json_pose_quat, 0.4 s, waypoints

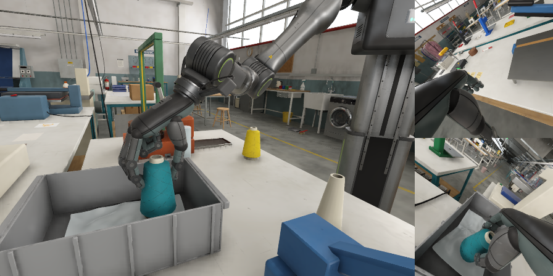R 698 -599 113, -1 0 -100, 71 -71 0, 44, tips 17 26 148, 28 89 149, 7 87 149, -12 51 67, -26 50 60. L 729 265 231, 0 0 -100, -100 0 0, 114, tips 18 13 147, 25 -124 148, 5 -124 149, -15 -125 145, -33 -123 122. Camera 1018 -375 303, -90 -34 -28, -37 93 3
{"right": {"position": [0.698, -0.599, 0.113], "rotation": [0.001, -0.924, -0.383, 0.002], "gripper": 0.044, "thumb": [0.017, 0.026, 0.148], "index": [0.028, 0.089, 0.149], "middle": [0.007, 0.087, 0.149], "ring": [-0.012, 0.051, 0.067], "little": [-0.026, 0.050, 0.060]}, "left": {"position": [0.729, 0.265, 0.231], "rotation": [0.000, -0.707, 0.707, 0.001], "gripper": 0.114, "thumb": [0.018, 0.013, 0.147], "index": [0.025, -0.124, 0.148], "middle": [0.005, -0.124, 0.149], "ring": [-0.015, -0.125, 0.145], "little": [-0.033, -0.123, 0.122]}}

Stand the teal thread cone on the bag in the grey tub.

{"right": {"position": [0.697, -0.599, 0.090], "rotation": [0.000, -0.924, -0.383, 0.001], "gripper": 0.030, "thumb": [0.018, 0.047, 0.143], "index": [0.027, 0.080, 0.148], "middle": [0.007, 0.075, 0.146], "ring": [-0.012, 0.051, 0.066], "little": [-0.025, 0.049, 0.061]}}
